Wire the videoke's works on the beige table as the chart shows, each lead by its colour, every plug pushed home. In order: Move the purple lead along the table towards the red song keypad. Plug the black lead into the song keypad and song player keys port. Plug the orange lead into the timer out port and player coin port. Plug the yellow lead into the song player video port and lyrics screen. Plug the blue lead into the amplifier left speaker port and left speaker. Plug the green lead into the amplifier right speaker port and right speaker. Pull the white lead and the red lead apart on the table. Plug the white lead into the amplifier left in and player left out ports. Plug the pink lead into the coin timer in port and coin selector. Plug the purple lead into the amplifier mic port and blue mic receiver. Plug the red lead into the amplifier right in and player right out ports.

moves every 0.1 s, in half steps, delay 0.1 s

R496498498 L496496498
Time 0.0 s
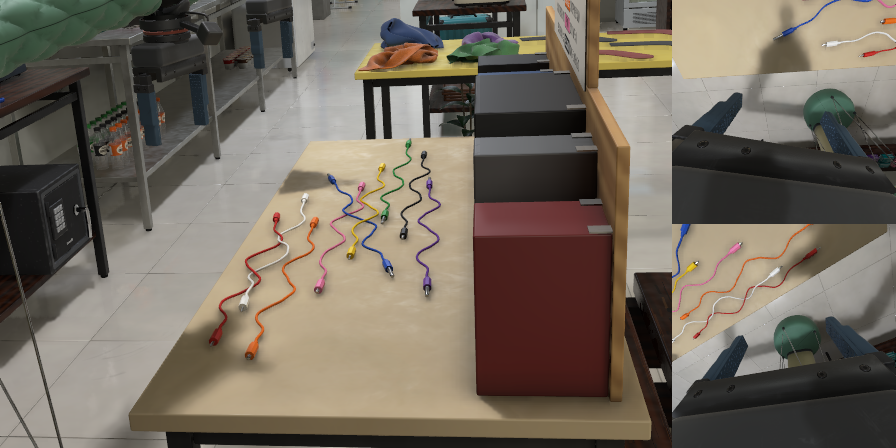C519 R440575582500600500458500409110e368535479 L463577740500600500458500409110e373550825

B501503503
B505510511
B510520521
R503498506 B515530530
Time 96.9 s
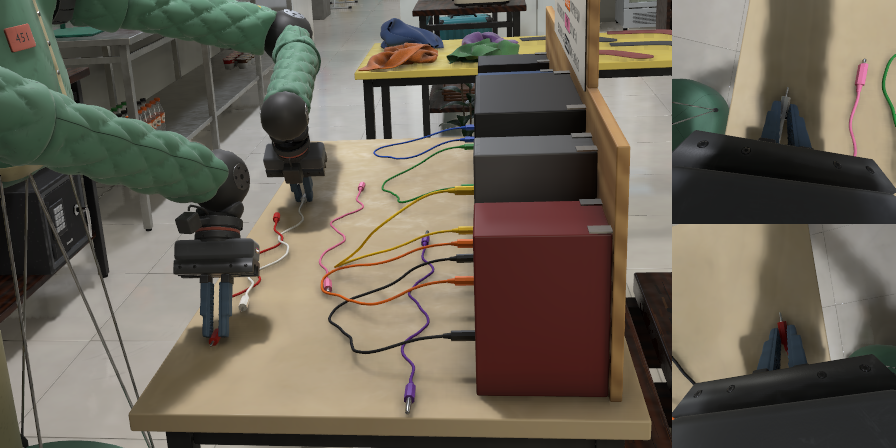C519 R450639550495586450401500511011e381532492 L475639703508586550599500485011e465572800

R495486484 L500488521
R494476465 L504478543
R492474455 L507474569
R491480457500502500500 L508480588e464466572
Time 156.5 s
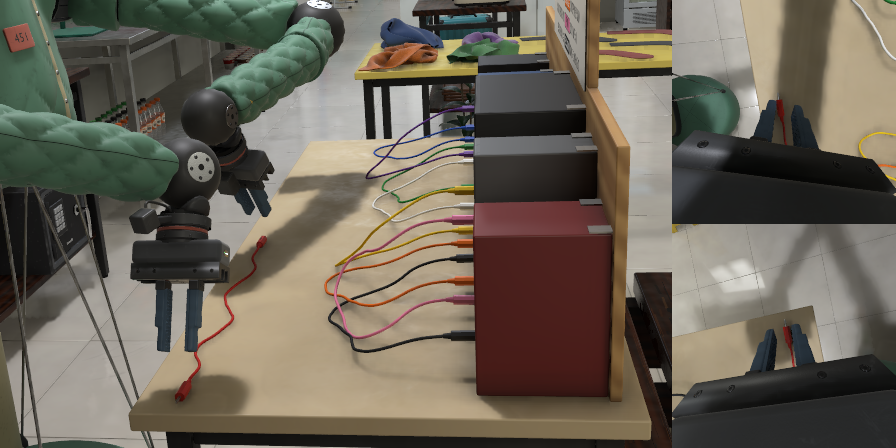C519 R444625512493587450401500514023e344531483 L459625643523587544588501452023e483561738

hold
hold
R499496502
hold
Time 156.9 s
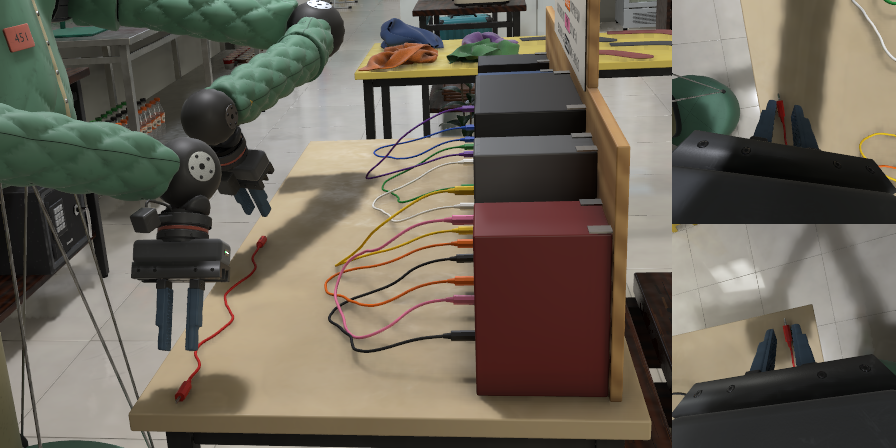C519 R444625512493587450401500514023e345531483 L459625643524587544588501452023e483561738

R499500502 L498502504498500499503
R496516503 L498518504
R496536503 L500538504
R498554504 L500556504
R499558502 L499558502e493528492
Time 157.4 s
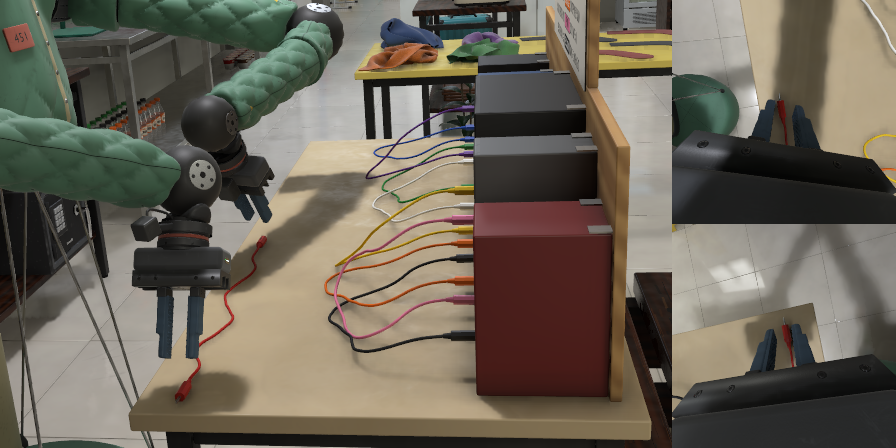C519 R444630512493586450401500514023e347532484 L459630644524587544588500452026e482566739

R499542502e528518506 L496544503501500498500
R497522501e519514503 L497522501
R496506503e512508502 L497506501
Re512504502
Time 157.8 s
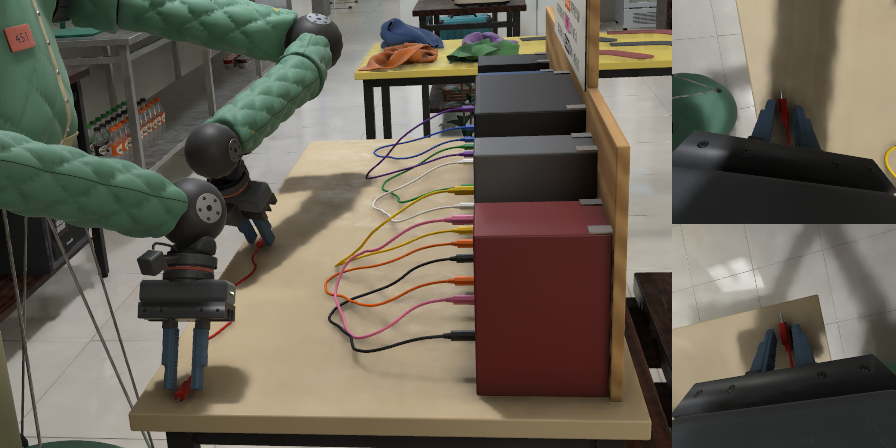C519 R444639512493586450401500514023e349534484 L459639644524586544588500452026e482568738

hold
R499496502500502500477 L499498502498500499474
L499498502
R499496502500500500500
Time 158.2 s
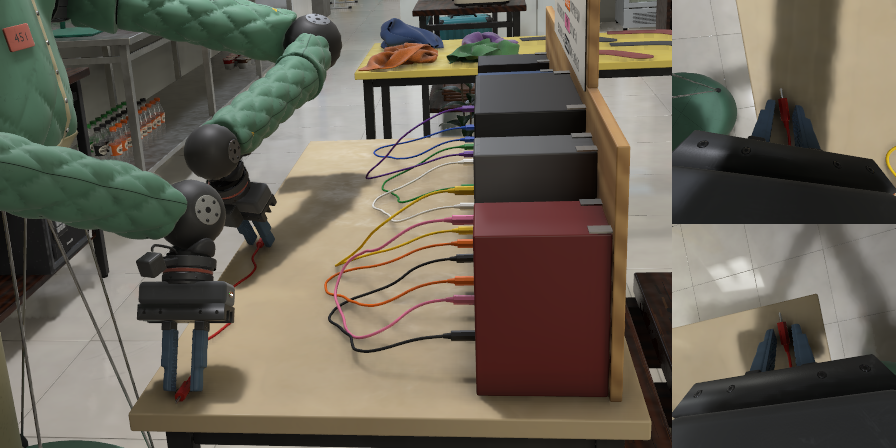C519 R444639512493587450401500515022e350535484 L459639644524586544588500452026e481568738

hold
hold
hold
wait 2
R498472504500498500500 L499472502e507472490
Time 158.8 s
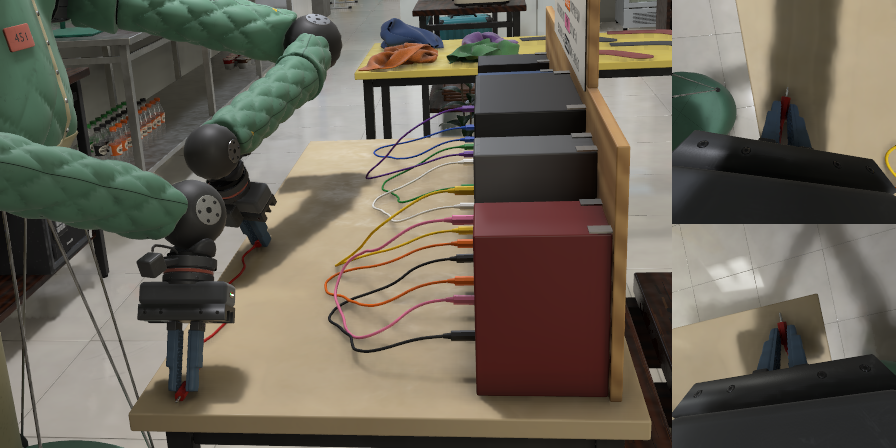C519 R444639512493587450401500515011e350535484 L459639644525587544588499452011e481568738

R499446506500494500500 L499446502500504500500e516434486
R505422516498488499500 L505422503500510500500e523390483
R514412530498480499500 L512414507500516500500e519386490
R530416550500472500500 L525416513499522502500e514376503
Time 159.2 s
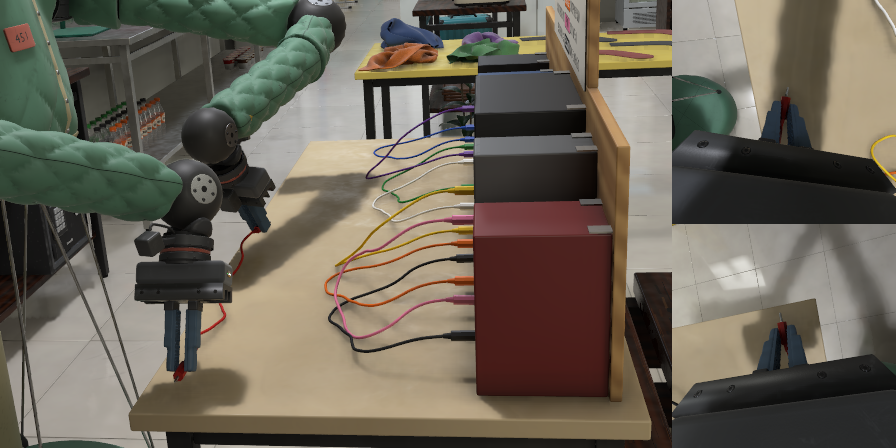C519 R445628514496586450400500508011e345532483 L460628644527586543585499448011e485549737

R540430566500464500500 L534430520501526503500e509394518
R547436574500460500500 L543436525500528500500e503414529
R547436577500460500500 L543440525500530500500e499438540
R547438577500460500500 L542438524500530500500e497444544
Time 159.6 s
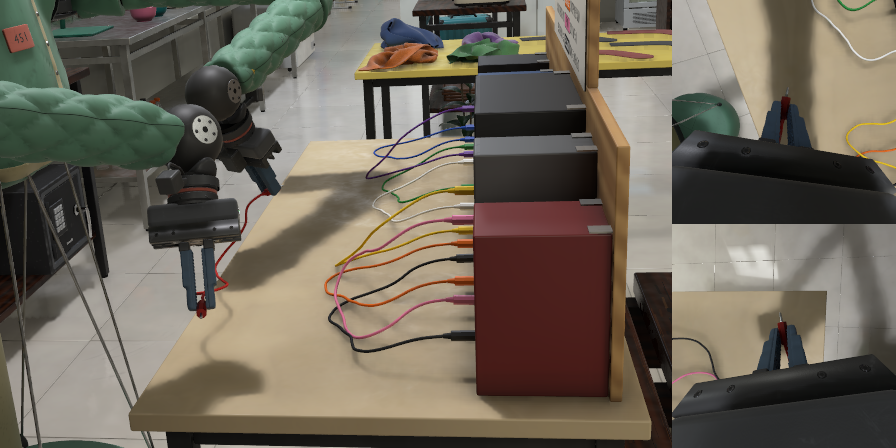C519 R452615525507587450401500487011e349530484 L466615647533587538576500435011e486533741

R546442576500462500500 L542442524500530500500e495450545
R548446580500462500500 L544446528500530500500
R551456583500462500500 L548456534500528500500
R555466588500464500500 L553466541500526500500
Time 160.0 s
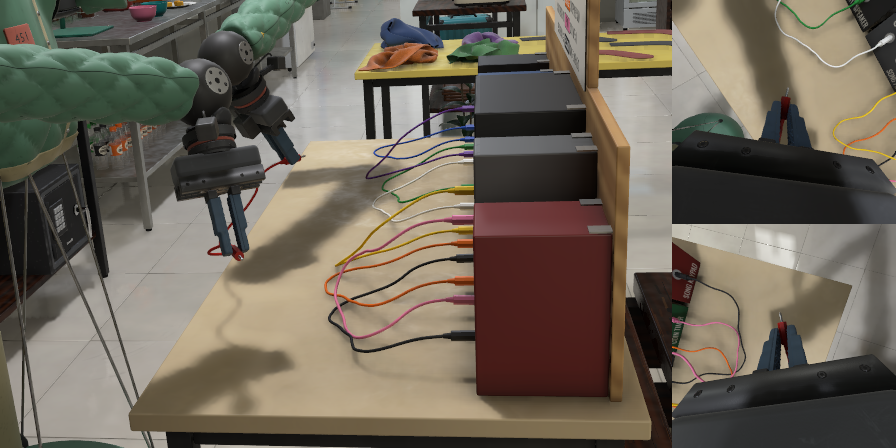C519 R463604541520587454408500460011e359526486 L475604652540587530560500420011e485521752

R557476593500466500500e589476524 L555476545500526500500
R561484598500468500500 L560484550500526500500
R563490599501470498500 L560490554498524499500
R565496600501470498500 L559496556498524499500
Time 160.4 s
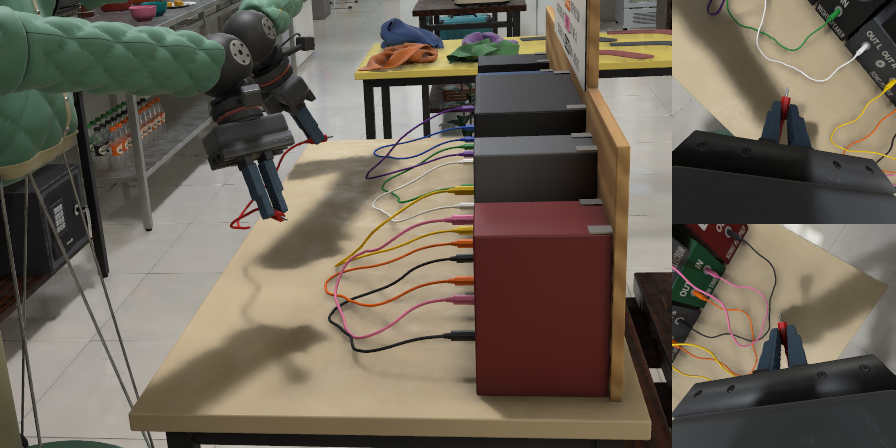C519 R477599562531587461423499437011e381521492 L489599662545587521542500409011e481515772

R566494603501468498500e602488547 L562494558501524498500e476516580
R562494601500468500500e598486550 L561494555501522498500e475516573
R564494602500468500500e596490553 L560496557500522500500e472510574
R565492604500468500500e594494557 L562494558498524499500e470500574
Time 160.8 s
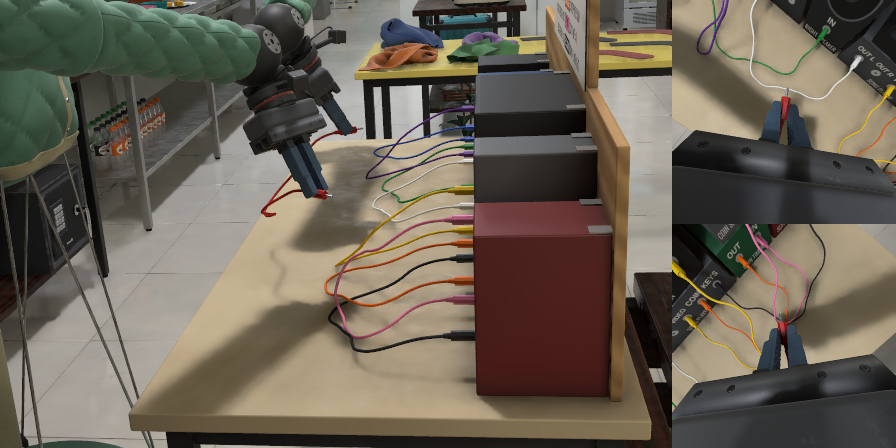C519 R489599580539587468436500423011e396519499 L500599671548587514528500404011e477517785

R562494601501470498500e589496558 L560496557498524499500e469502567
R563496603501468498500e587500562 L563494556500524500500
R564498602501468498500e584500565 L561496555500524500500
R564504597500470500500 L562504553500522500500
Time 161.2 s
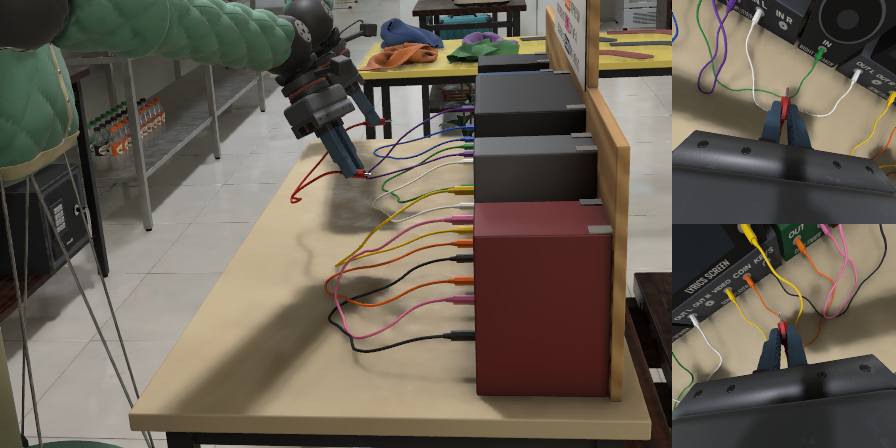C519 R504598603545586479458500409011e417516513 L515598684550587505509500400011e469515803

R563512586500474500500 L561514548498520499500
R564526572501476498500 L561528539498518499500
R563542556501480498500 L561542530501516498500e498526508
R563560540501484498500 L564560520501512498500e508534493
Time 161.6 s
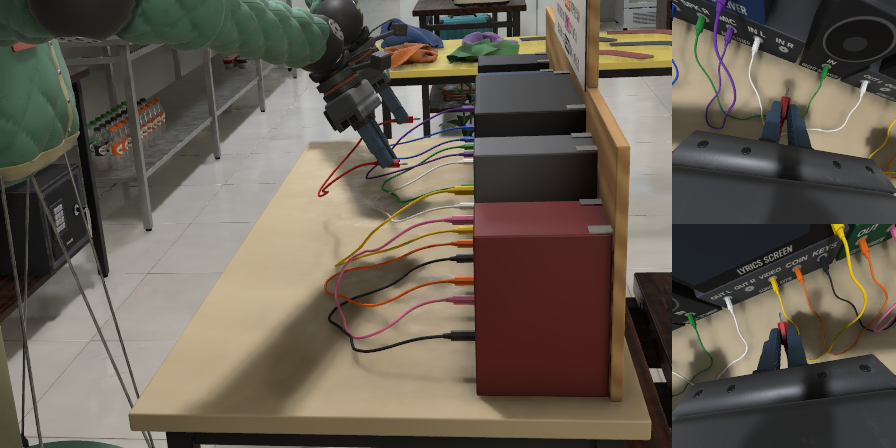C519 R516601618548587486473499404011e427518522 L527601693550587498496499400011e465518810

R565574527500488500500 L566572512500510500500e516538479
R566584517500490500500e545552548 L563582509500508500500e520548475
R563584513501492498500e542552545 L560582507501506498500e521550468
R550564508501494498500 L547564505499504497500e519544472
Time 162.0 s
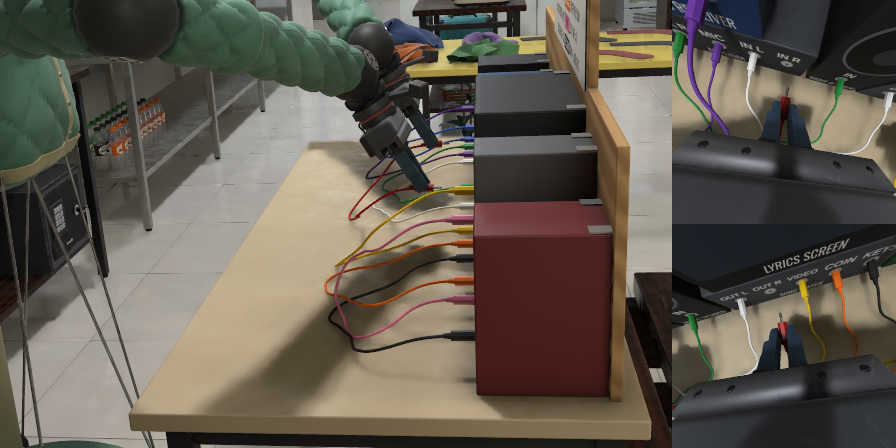C519 R530616625549587491482499402011e437526531 L540616696549587494489500401011e466525809

R529548504501496498500 L529546502e516534474
R515522501501496498500 L513522500500502500500
R505514498 L505510498500502500500
L501500498
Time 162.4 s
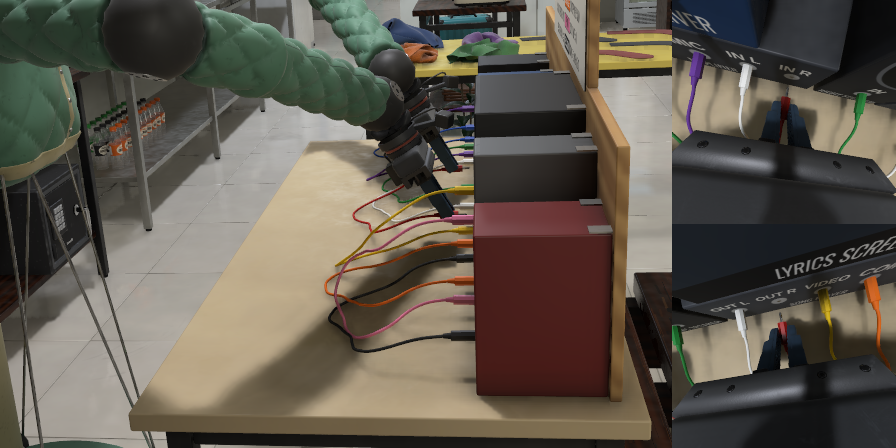C519 R538627627550586493486500401011e441532536 L548627697550587493486500401011e469530806

hold
hold
R498498499
hold
hold
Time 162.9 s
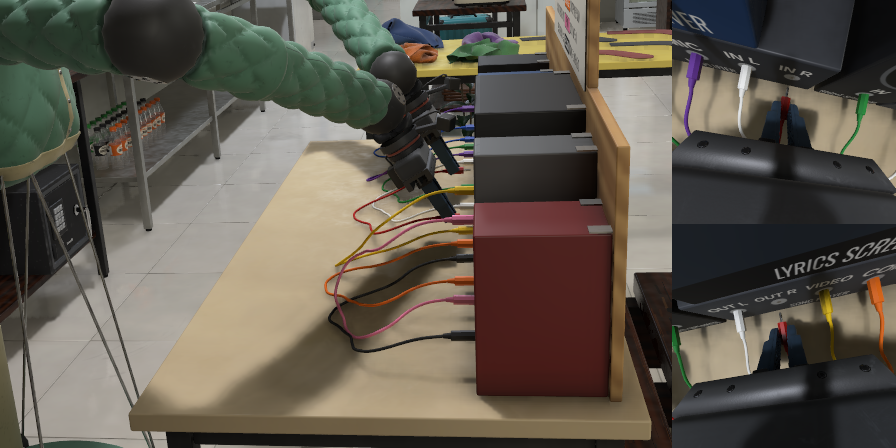C519 R539628627550586493486500401011e441532536 L549628697550586493486500401011e469531806

R496498498 L497496496
R497498496
L497496496
hold
hold
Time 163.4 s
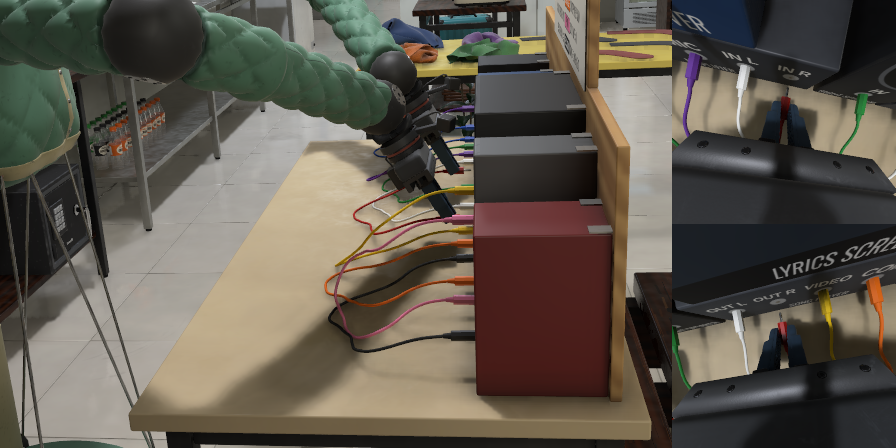C519 R539628627550586493486500401011e441532536 L549628696550586493486500401011e469531805

hold
R506496497 L505498498501500503500
R515496497501500503500 L514496496501502507500
R520496497 L519496494
R520498497 L520496497501500503500
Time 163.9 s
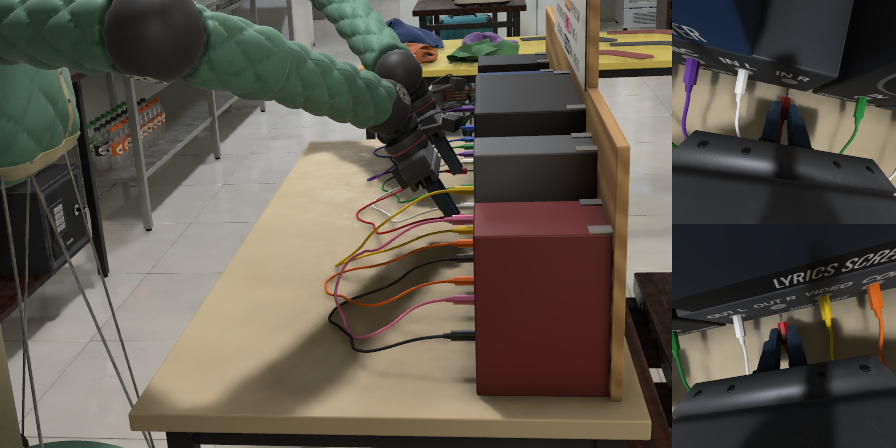C519 R541628626549587494486500401011e441532536 L551628696547588493485500401011e469531804

R518498496 L517498498
R517496498 L518496496
R521496495 L521498495
R521496495 L520498497
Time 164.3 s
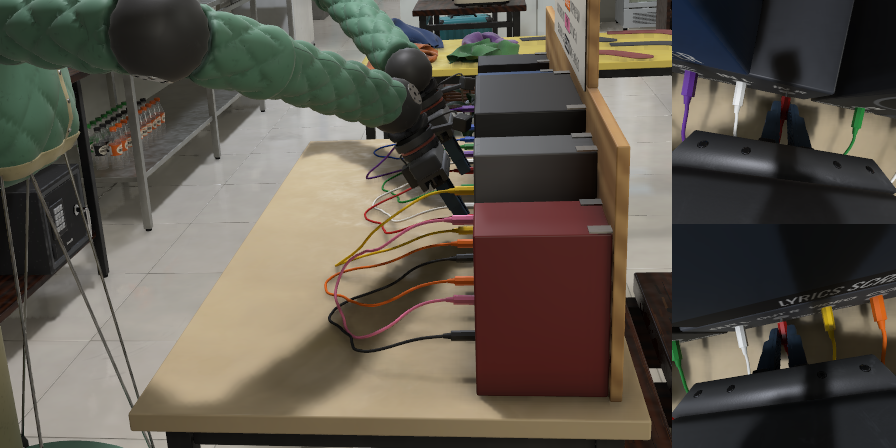C519 R545628626548588493486500401011e443533539 L554628695546589493486500401011e471531801

L518498496
hold
R508496497
hold
L508498497
R501496498 L503498499e507502490
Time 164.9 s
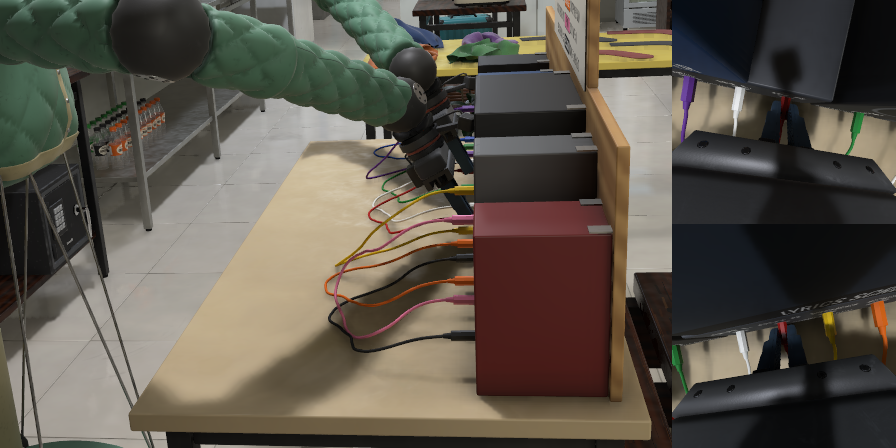C519 R546628626548588493486500401011e443533539 L556628695546589493486500401011e471531800

R496496498499500497512 L498498499499500497512
L496498498
R496496498
hold
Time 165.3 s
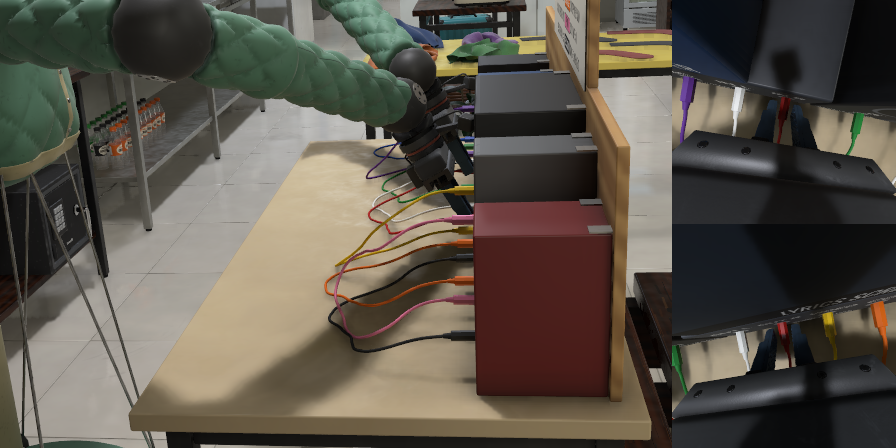C519 R546628625548587493486500401023e443533539 L556628695546588493486500401023e471530801

R491490500 L493488501
R484474501501500498500 L483472502499500497500
R474454502 L474452502500500496500
R462428503499500497500 L462428503500500496500e490474515
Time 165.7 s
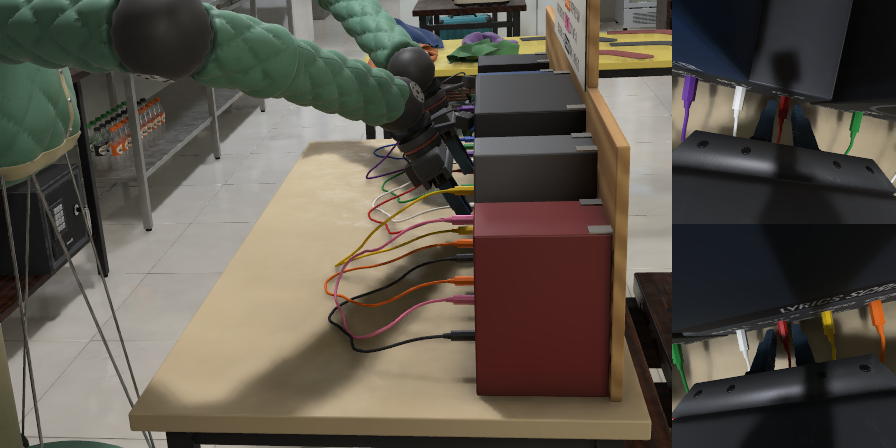C519 R545626626549587493486500401023e442532538 L555626695547588493486500401023e471530802

R450408505e484458483 L453408503500500496500e488458519
R444400502e480446478 L444400502
R443396501500500500506 L443396501501500498506
R432416500 L434414501
